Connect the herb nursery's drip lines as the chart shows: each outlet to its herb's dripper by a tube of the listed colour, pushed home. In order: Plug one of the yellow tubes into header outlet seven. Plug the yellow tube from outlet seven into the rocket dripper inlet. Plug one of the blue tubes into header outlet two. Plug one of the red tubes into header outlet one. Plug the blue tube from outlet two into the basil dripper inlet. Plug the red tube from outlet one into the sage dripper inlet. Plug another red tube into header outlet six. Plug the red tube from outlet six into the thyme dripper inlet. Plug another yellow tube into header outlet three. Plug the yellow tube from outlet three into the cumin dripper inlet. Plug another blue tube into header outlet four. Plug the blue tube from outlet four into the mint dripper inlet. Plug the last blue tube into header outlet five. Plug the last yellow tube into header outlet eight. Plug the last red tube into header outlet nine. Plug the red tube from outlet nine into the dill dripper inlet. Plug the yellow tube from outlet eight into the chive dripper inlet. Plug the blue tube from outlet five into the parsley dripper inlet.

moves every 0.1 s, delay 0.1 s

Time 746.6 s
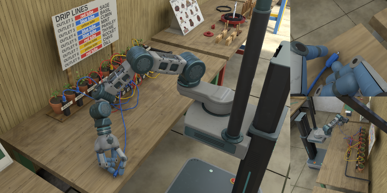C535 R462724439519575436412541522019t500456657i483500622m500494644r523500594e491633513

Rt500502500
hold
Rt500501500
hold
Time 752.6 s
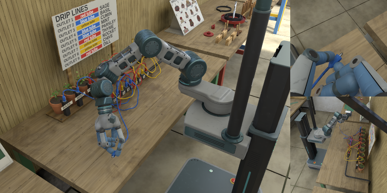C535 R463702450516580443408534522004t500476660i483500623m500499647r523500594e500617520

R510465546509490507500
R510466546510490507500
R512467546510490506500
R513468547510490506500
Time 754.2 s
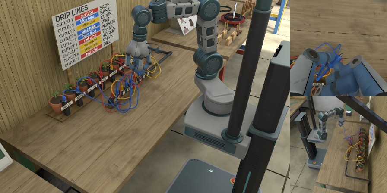C535 R488655532490600500405491470004t500477659i483500623m500500648r523500594e562589550

R520485552512489508500
R520488554512489508500
R519491555512490508500
R518494555512490508500
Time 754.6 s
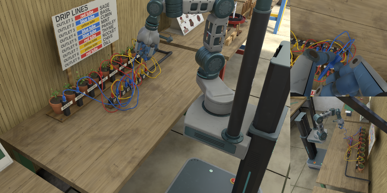C535 R496649554477597512413485454004t500477659i483500623m500500648r523500594e578589555

R518497555512490508500
R519498556512489508500
R518498555512489508500
R518498555511490508500
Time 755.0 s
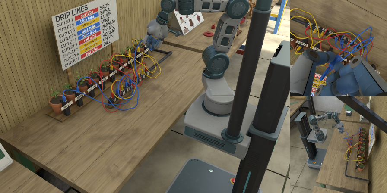C535 R503647577464590522423485438004t500477659i483500623m500500648r523500594e595590555

R518498555511490508500
R518499556511490509500e519497482
R518499556511489509500
R517501556510489509500
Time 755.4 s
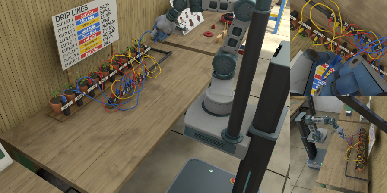C535 R510647601450582530435487425004t500478659i483500623m500500648r523500594e606590548

R513503556510490509500
R512507557510491508500
R512508557510491508500
R509511558509491508500
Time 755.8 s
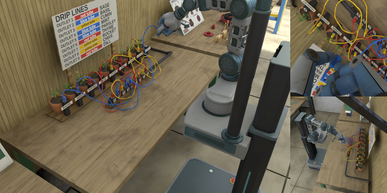C535 R516648624437571532448492415004t500478659i483500623m500500648r523500594e604589550

R507512556509491508500
R507511548508492507500
R505509537506494506500
R503505521
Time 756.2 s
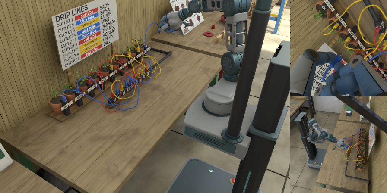C535 R518652645427561531459498409004t500478659i483500623m500501649r523500594e600592566

R500502508
R500500501501500501500
hold
hold
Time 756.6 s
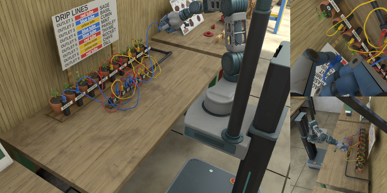C535 R519653649425559531461499408004t500478659i483500623m500501649r523500594e599594571

hold
hold
hold
R498505513501499501500
R496510527502498502500
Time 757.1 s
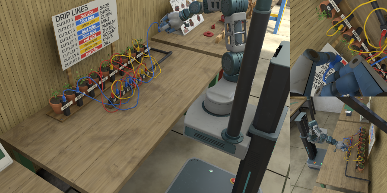C535 R519653649425558531461499408004t500478659i483500623m500501649r523500594e599594571

R494516541504496503500
R493519548505495503500
R490523549505496504500
R486526547504496504500
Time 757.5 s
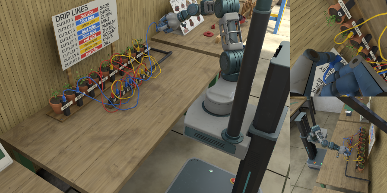C535 R516660667421554529467503406004t500478659i483500623m500501649r523500594e595602587

R482528541504497504500
R479529535504498503500
R480526528503498502500
R483521521502499502500
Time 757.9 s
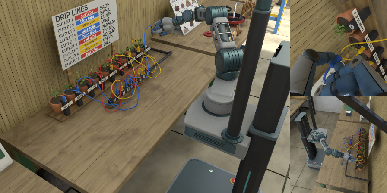C535 R508672683417549528472506404004t500478659i483500623m500501649r523500594e589618605

R491512512
hold
hold
hold
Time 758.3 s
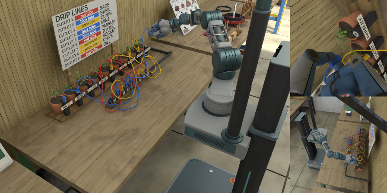C535 R505676687417548528472507404004t500478659i483500623m500501649r523500594e585626611

R499500500
hold
hold
R494511502
R488522504
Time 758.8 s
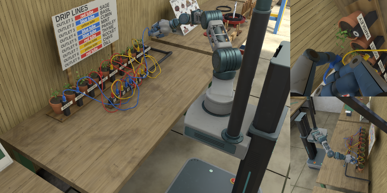C535 R504676687417548528472507404004t500478659i483500623m500501649r523500594e585625611

R485528505500499500500
R487524504
R492515502501500500500
hold
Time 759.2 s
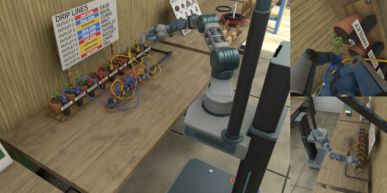C535 R499686689416548527473507404004t500478659i483500623m500501649r523500594e581632614

hold
hold
hold
R501508501499501500500
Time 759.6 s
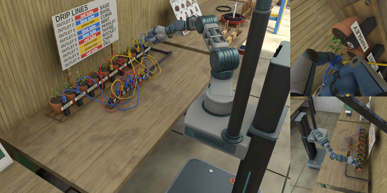C535 R498687689416548528473507404004t500478659i483500623m500501649r523500594e580633615

R501516501498502501500
R501516501498501501500
R500510500
R500505500
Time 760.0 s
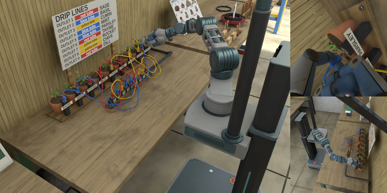C535 R499693690416547528471505404004t500478659i483500623m500501649r523500594e580636615

R500504500
R500504500
R500503500
R500503500
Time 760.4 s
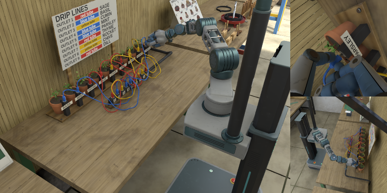C535 R499694689416547528471505404004t500479659i483500623m500501649r523500594e580637616

hold
R500503500
hold
hold
